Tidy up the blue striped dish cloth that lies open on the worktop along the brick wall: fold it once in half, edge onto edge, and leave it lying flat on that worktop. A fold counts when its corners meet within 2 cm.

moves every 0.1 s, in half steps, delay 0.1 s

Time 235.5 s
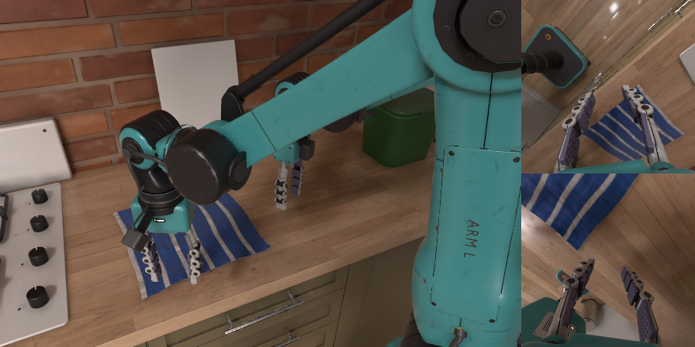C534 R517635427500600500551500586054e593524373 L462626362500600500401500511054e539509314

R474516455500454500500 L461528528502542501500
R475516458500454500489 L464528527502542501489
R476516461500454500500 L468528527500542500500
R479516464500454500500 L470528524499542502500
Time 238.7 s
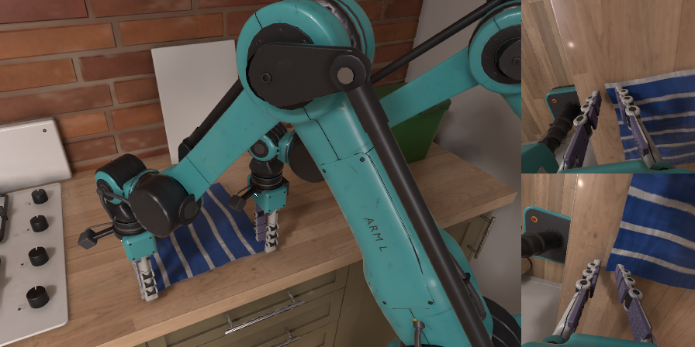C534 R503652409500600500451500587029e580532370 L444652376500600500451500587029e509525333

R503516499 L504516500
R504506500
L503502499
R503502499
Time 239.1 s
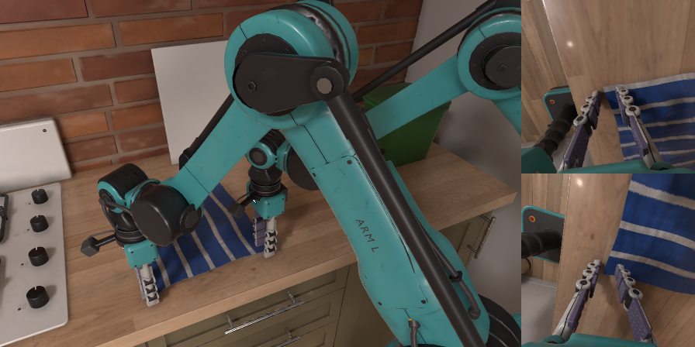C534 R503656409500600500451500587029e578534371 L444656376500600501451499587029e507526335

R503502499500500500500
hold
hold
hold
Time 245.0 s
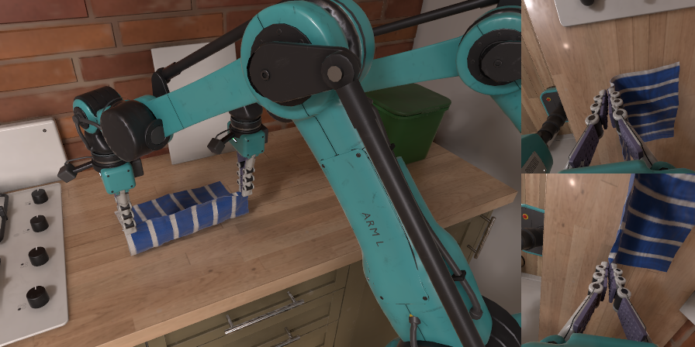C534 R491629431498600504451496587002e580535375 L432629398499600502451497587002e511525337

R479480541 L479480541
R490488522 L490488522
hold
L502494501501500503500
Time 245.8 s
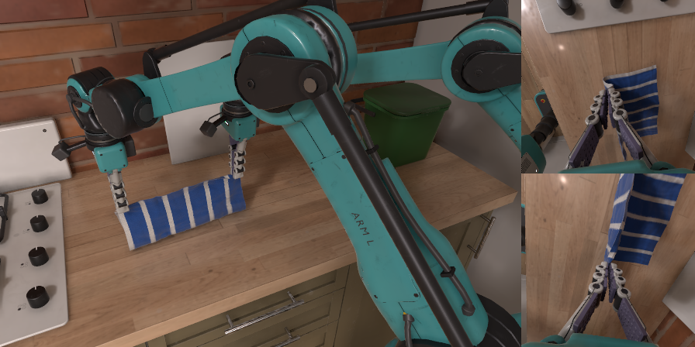C534 R487625440496600508451491587002e578538378 L427625407498600505451495587002e508529341

hold
hold
R503498499
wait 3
R492506518505500502500 L491506520504500502500
R482520540512500508500 L481520542507500503500
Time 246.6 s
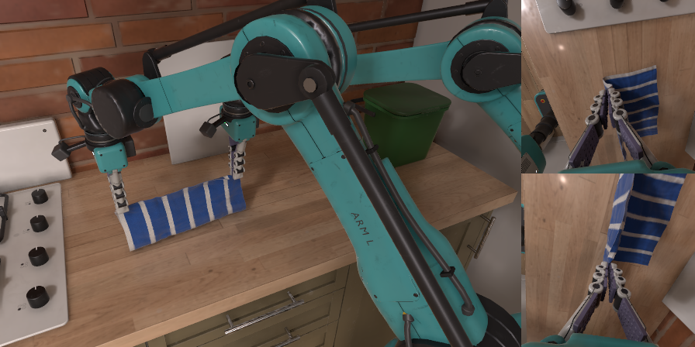C534 R486625440496600508451491587002e578538378 L427625407498600505451495587002e508528341

R469538565517500510500 L468538567511500505500
R463554578517500510500 L461552577510500507500
R460562579517500510500 L459562582510500507500
R463568578517500510500 L461568581510500507500
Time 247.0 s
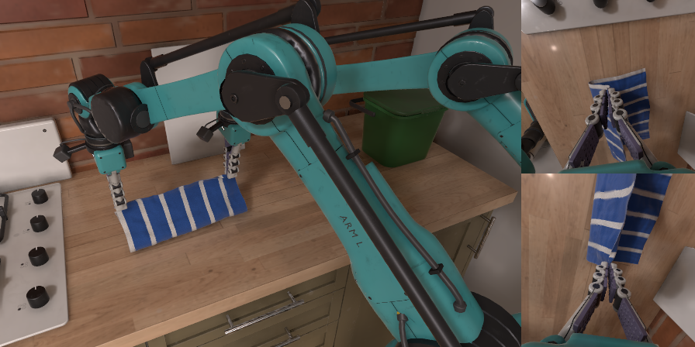C534 R481631449491598516452482586002e574544382 L422631416495599510451489587002e504535346

R465570574516500509500 L463570578511500505500
R465572572512500508500 L465570572509500504500
R469564563509500504500 L470562561
R477552551 L477552551
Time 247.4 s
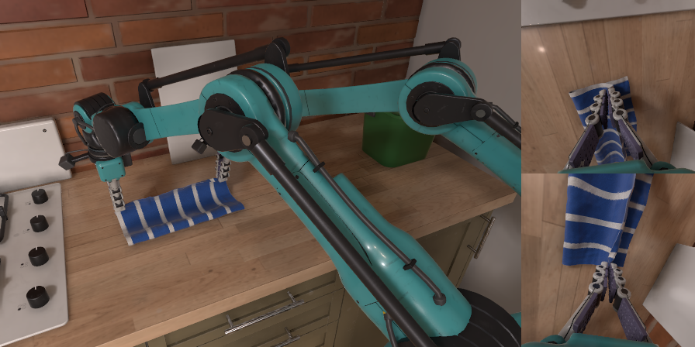C534 R474644463486596524453472584002e569557388 L415644430493599515452483586002e497549354

R486532531 L485532533
R494516517501500503520 L493516516501500503520
hold
L502498501
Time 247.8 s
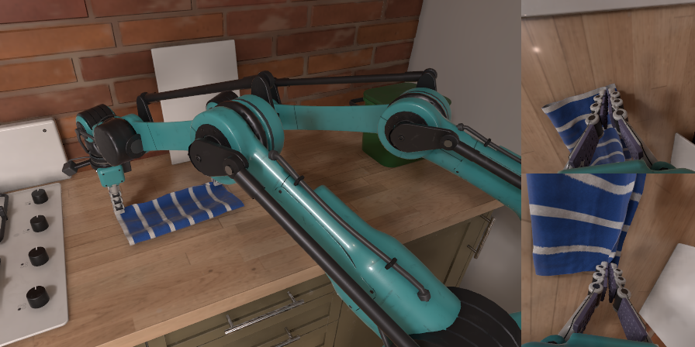C534 R471652470486595526453470583002e566570391 L411652438492598516452483586002e493559359

hold
hold
hold
hold
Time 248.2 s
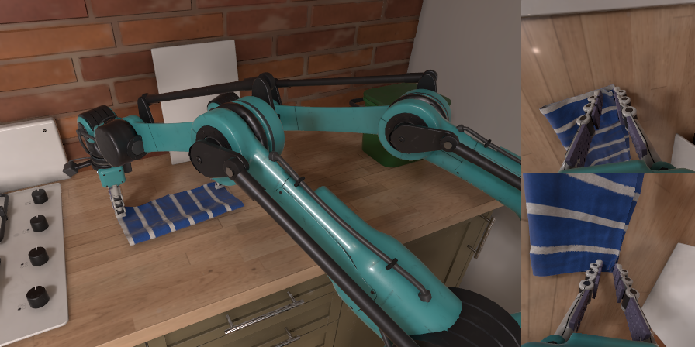C534 R471652470485595526453470583022e566570392 L411652438492598516452482586022e493560359

hold
hold
hold
R503494499
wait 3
R506478496 L506476496
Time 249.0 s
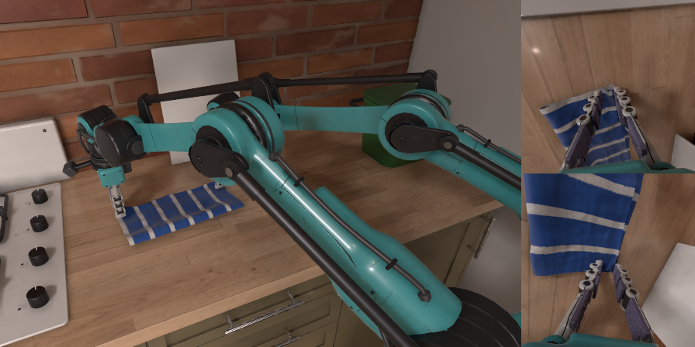C534 R471652470485595526453470583022e566570392 L411652438491598516452482586022e493560359

R508456493501500498527 L508452493500500500528
R512428483 L512424483
R516410474500500500540 L516408474500500500540
R521406468500500500540 L519406467500500500540
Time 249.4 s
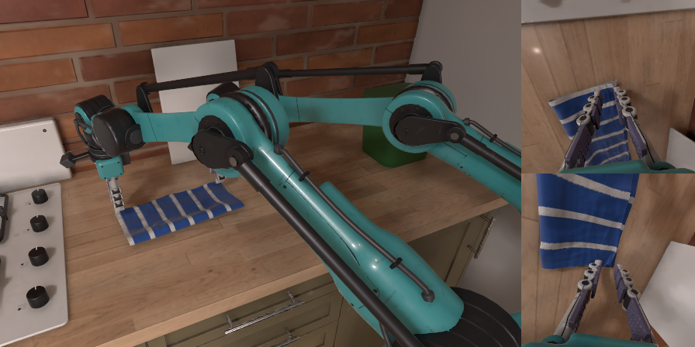C534 R471644469486595526453470583034e567566391 L412644436492598516452482586025e495556358

R523414464500500500540 L523414464500500500540
R522432466500500500540 L522432466500500500540
R518452471500500500539 L518452471500500500540
R511472481 L510472483500500500539
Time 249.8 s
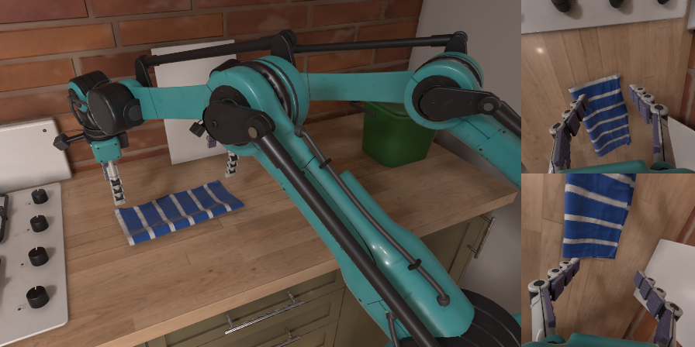C534 R475631463486595526453470583113e571553386 L415630431492598516452482586089e499544352

R506486492 L506486492
hold
hold
hold
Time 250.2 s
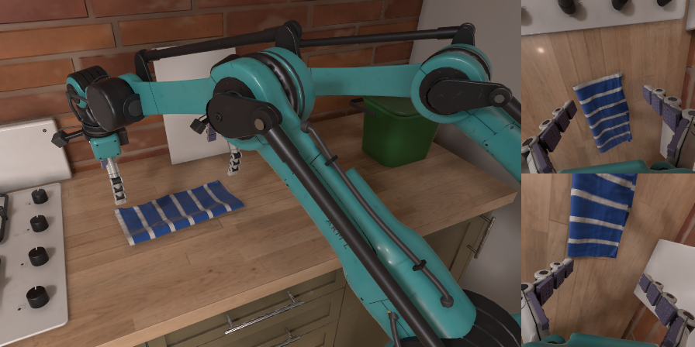C534 R475629461486595526453470583116e572549385 L416628429492598516452482586116e501541351

hold
hold
hold
R514496502 L521496507498500499493
R525496507 L545496518498500499477
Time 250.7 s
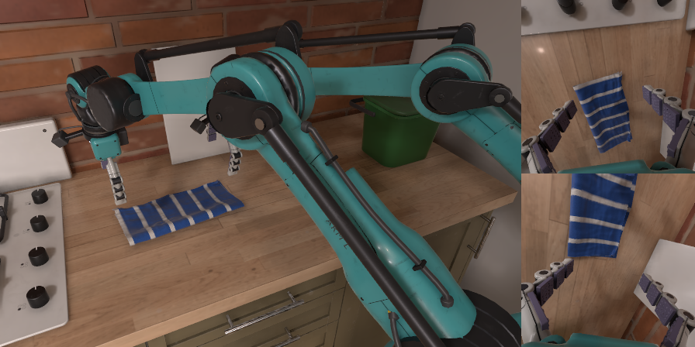C534 R476628461486595526453470583116e572549385 L416628429492598516452482586116e501541351

R544496513 L575500534496500498500
R558494517 L599504544496500498461
R567494521 L613510551495500498500
R573496522 L620516554495500498478
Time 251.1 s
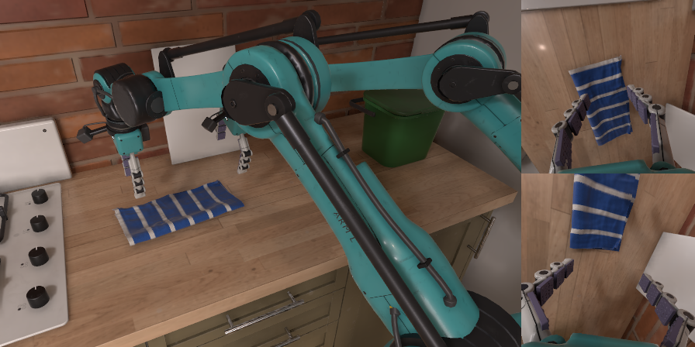C534 R483628464486595526453470583116e576545385 L429629435493599514452484586075e505539352

R575496523 L621522557495502498500
R580496523 L619530558495502496461
R582496523 L616538559494500495500
R586496523 L611548561492500494460
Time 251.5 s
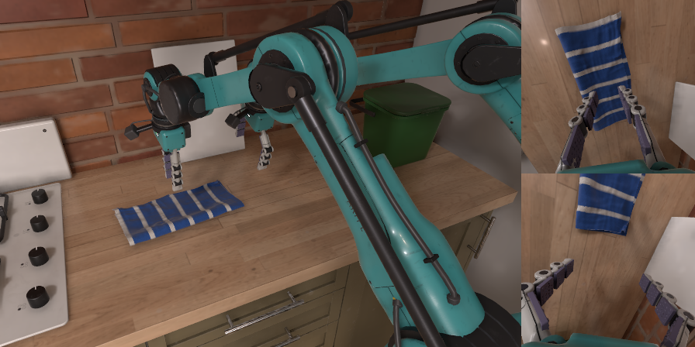C534 R496628468485595526453470583116e583538385 L449634445494599511452488587029e513537357

R590496525 L603558564491500496500
R592496524 L594566564491500496500
R588496520 L576570560492500494500
R579496516 L554566555
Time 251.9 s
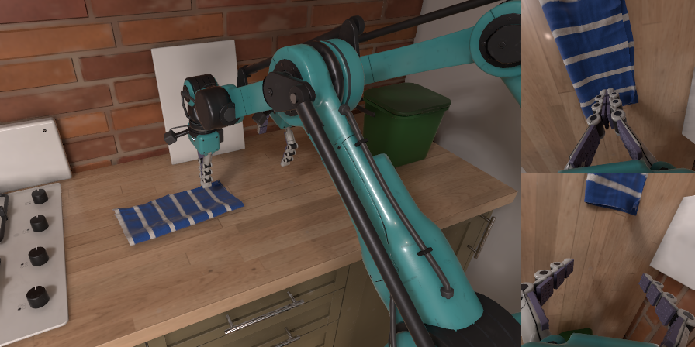C534 R511628472485595526453470583116e590532385 L467645456497600505451494587000e518542366

R560496512 L529550542497500497500
R541496505 L514534533
R523496502 L503516528
L499504530
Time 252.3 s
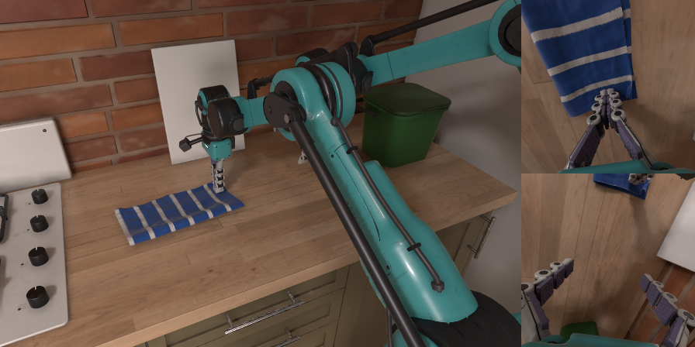C534 R521628475485595526453470583116e596528385 L472654464499600503451497587000e518552374

R504496500 L498498534
L497498536
L497498536
L496498533
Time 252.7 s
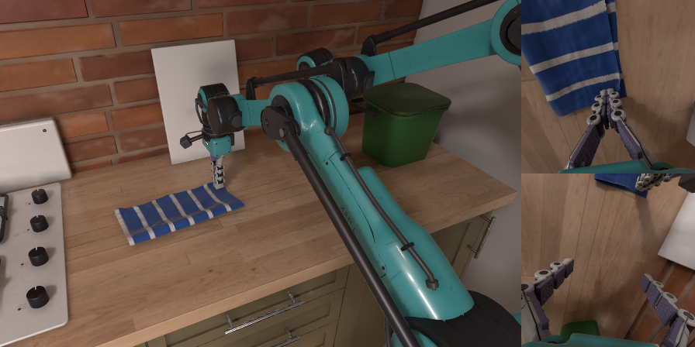C534 R522628475486595526453470583116e596528384 L471655470499600503451497587000e518559377

L497496531
L497498527
L498500519
L500502509
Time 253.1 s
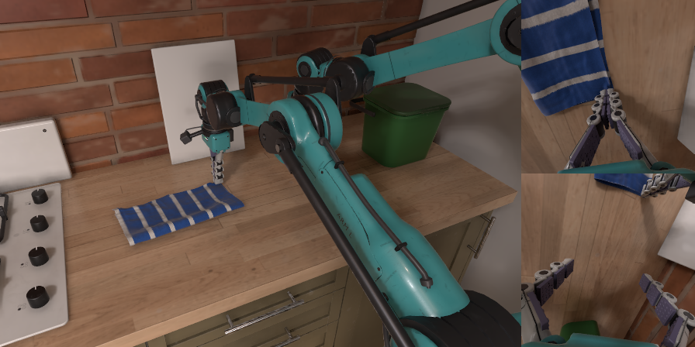C534 R522628475486595526453470583116e596528384 L470655476499600503451497587000e517566380

hold
L503498499
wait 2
L503498499
L503500499
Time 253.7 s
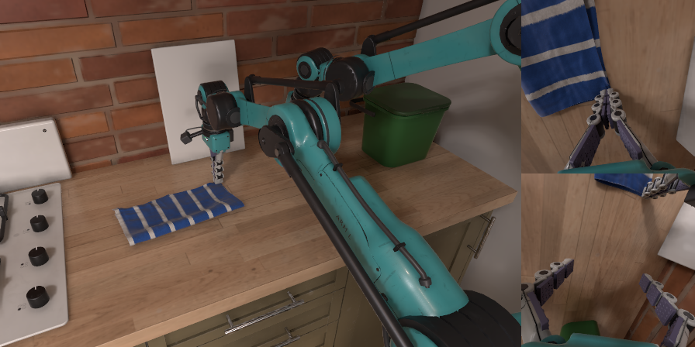C534 R522628475486595526453470583116e596528384 L470656477499600503451497587000e517568381

hold
hold
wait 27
L500474496
L500450491500500500540
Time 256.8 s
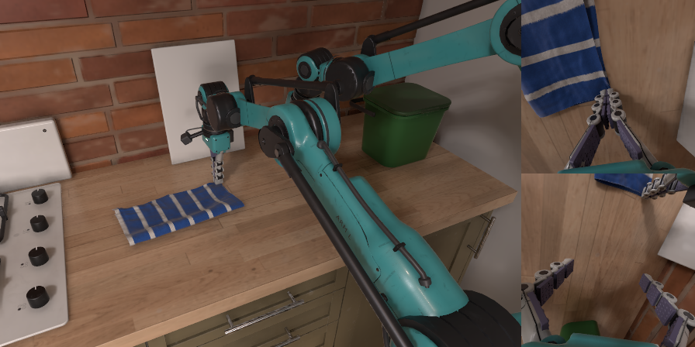C534 R522628475486595526453470583116e596528384 L470656477499600503451497587000e517568381

L495420476500500500540
L489404460500500500540
L482402442500500500540
L478410431500500500540
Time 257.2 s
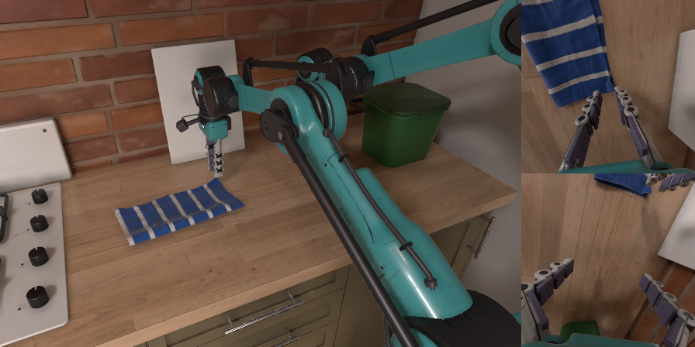C534 R522628475486595526453470583116e596528384 L469643473499600503451497587039e517560378

L479430434500500500540
L483450444500500500540
L491472465500500500536
hold
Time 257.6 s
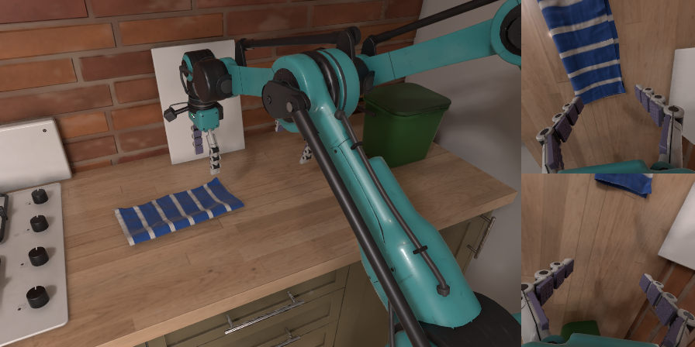C534 R522628475486595526453470583116e596528385 L465632462499600504452496587099e518546369

hold
hold
hold
hold
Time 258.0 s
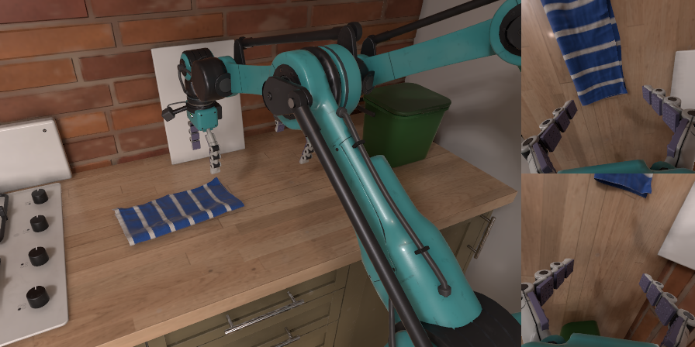C534 R522628475486595526453470583116e596528385 L465631461499600503451497587116e518545368

hold
hold
hold
hold
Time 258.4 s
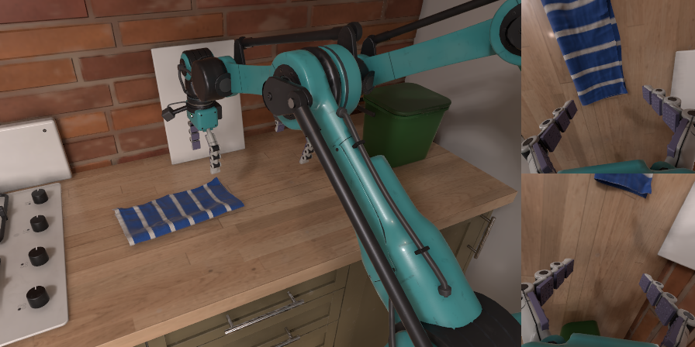C534 R522628475486595526453470583116e596528385 L465631461499600503451497587116e518545368

hold
hold
hold
hold
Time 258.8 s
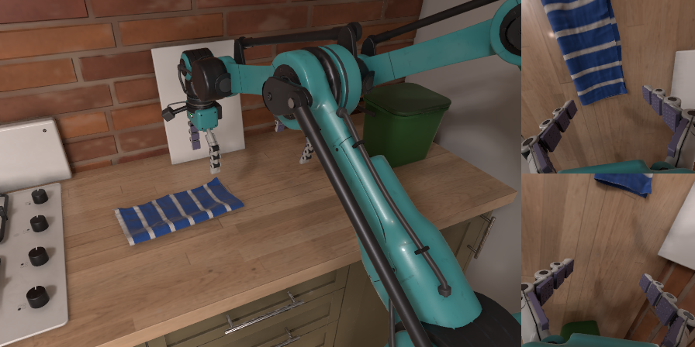C534 R522628475486595526453470583116e596528385 L465631461499600503451497587116e518545368

done
